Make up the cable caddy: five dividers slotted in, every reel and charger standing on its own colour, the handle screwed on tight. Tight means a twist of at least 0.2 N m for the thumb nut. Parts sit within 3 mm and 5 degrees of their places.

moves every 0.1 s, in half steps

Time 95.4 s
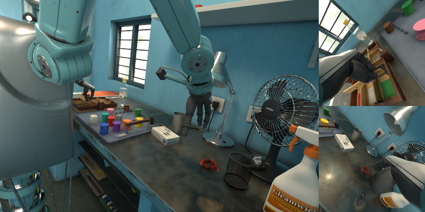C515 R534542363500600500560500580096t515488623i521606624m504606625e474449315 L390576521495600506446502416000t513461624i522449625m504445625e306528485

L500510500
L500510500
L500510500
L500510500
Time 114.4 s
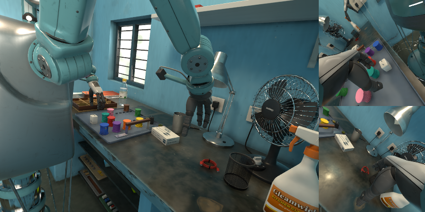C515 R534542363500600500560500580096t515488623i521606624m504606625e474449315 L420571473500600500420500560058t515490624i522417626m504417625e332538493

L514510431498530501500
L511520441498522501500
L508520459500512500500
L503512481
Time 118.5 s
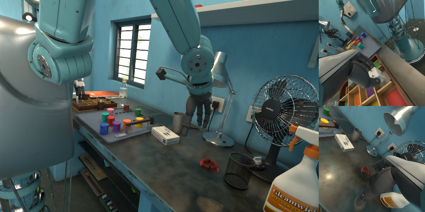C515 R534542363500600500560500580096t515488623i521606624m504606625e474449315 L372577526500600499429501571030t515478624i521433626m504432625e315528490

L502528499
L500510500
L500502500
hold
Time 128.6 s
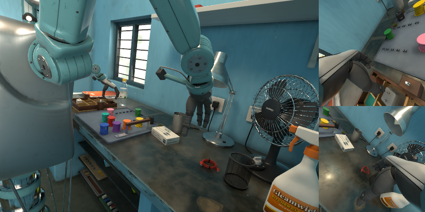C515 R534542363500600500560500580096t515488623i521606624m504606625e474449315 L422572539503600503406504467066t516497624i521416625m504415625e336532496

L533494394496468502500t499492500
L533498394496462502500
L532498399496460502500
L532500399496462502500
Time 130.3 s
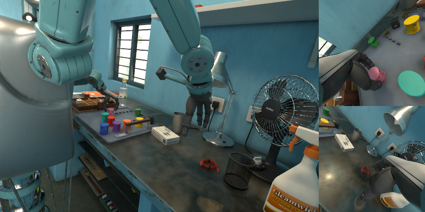C515 R534542363500600500560500580096t515488623i521606624m504606625e474449315 L435581498500600500430500429048t516485624i521422625m504422625e345545492

L500504500t499496500i500505500m500505500
Lt500496500i500505500m500504500
Lt500496500i500505500m500504500
Lt500496500i500505500m500504500
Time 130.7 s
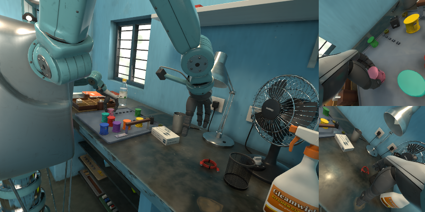C515 R534542363500600500560500580096t515488623i521606624m504606625e474449315 L435582498500600500430500429037t515481624i521429625m504428625e345545491

Lt500496500i500505500m500504500
Lt500500501i500502500m500504500
Lm500499500
Lt501489498i499506498m500502499
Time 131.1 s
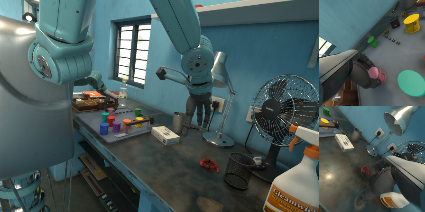C515 R534542363500600500560500580096t515488623i521606624m504606625e474449315 L435582498500600500430500429035t515481625i521431626m504431625e345545491

L500494500t502478494i499512496m500505498
L501472502t502472491i499517495m500509497
L499446507t502475492
L488426523t502475492i499519494m500511497
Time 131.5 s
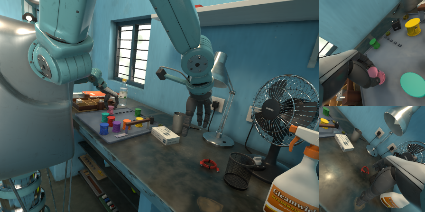C515 R534542363500600500560500580096t515488623i521606624m504606625e474449315 L435576499500600500430500429029t515475624i521432625m504430625e346543493

L477422543
L467440565
L457464582503500501500e455462511
L452484591
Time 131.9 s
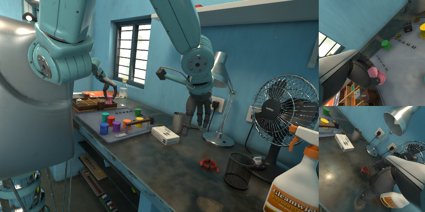C515 R534542363500600500560500580096t515488623i521606624m504606625e474449315 L428563511500600500429500429029t515476624i520433625m504431625e340535496

L451494593502500499500
L451500593502500499500
L451500593
L453500592502500499500
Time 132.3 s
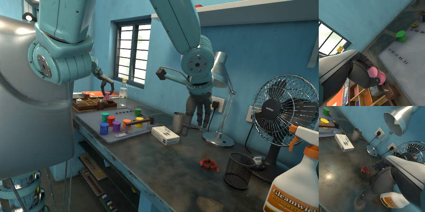C515 R534542363500600500560500580096t515488623i521606624m504606625e474449315 L417563531500600501429501429029t515476624i520433625m504431625e331531496

L451500593504500498500
L451500593
L451500593
L453500592503498501500
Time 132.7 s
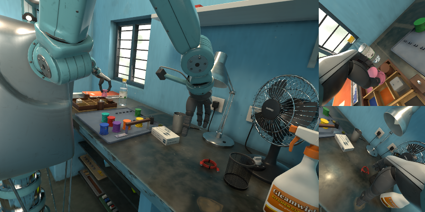C515 R534542363500600500560500580096t515488623i521606624m504606625e474449315 L407563551501600502429502429029t515476624i520433625m504431625e329529496

L453502592504498500500
L454512590
L458530579
L473558553
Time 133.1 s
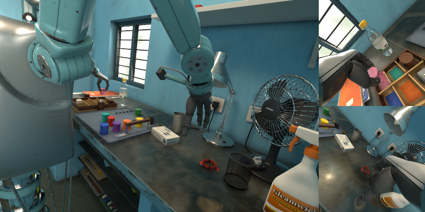C515 R534542363500600500560500580096t515488623i521606624m504606625e474449315 L397566570501600504430503429029t515476624i520433625m504431625e333528497

L489578524e514520496
L498572505503500501500t501474492i500517495
L498550501
L499528498
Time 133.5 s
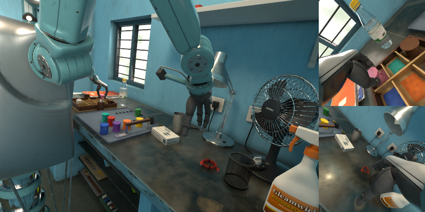C515 R534542363500600500560500580096t515488623i521606624m504606625e474449315 L396580573501600505430504429029t514476624i521433625m504431625e336532496

hold
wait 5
L502502499
hold
hold
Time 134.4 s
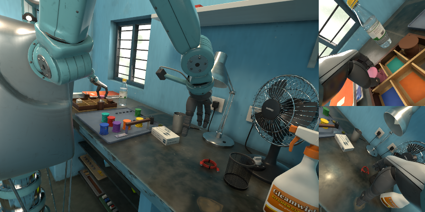C515 R534542363500600500560500580096t515488623i521606624m504606625e474449315 L396581573501600505430504429029t514476624i521433625m504431625e336532496

L500502500
hold
L500500500
L500498500
L499498498499500498500
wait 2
L502500499
hold
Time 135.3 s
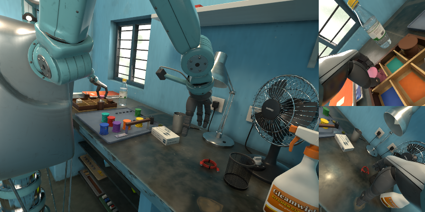C515 R534542363500600500560500580096t515488623i521606624m504606625e474449315 L396581572502600505430504429029t514476624i521433625m504431625e335532496

hold
hold
Lt501487497i500509498m501505498
Lt499500500i500501500m500501500
Lt500501500i500499500m500499500
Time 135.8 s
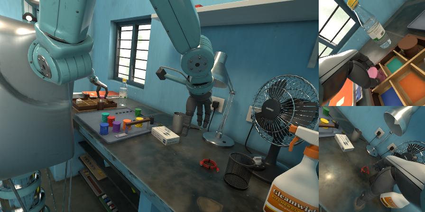C515 R534542363500600500560500580096t515488623i521606624m504606625e474449315 L396581572502600505430504429032t514478624i521433625m504431625e335532496

Lt500501500i500498500m500498500
Lt500501500i500498500m500498500
Lt500502500i500497500m500497500
Lt501507500i500491500m500492500
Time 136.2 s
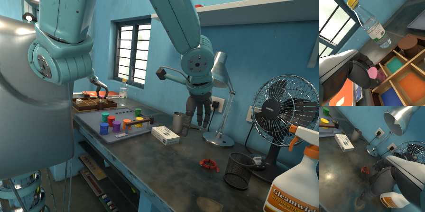C515 R534542363500600500560500580096t515488623i521606624m504606625e474449315 L396581572502600505430504429037t514480624i521429625m504427625e335532496

Lt501512500i500486500m500488500
Lt501512500m500490500
L497502499498500501500t501513500
Lt501513500
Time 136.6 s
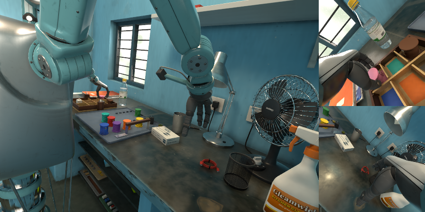C515 R534542363500600500560500580096t515488623i521606624m504606625e474449315 L396580573502600504430504429053t515484624i521416625m504416625e335532496

Lt501514500
Lt501515500
Lt501516500
Lt501516500
Lt502517499
Lt502518499
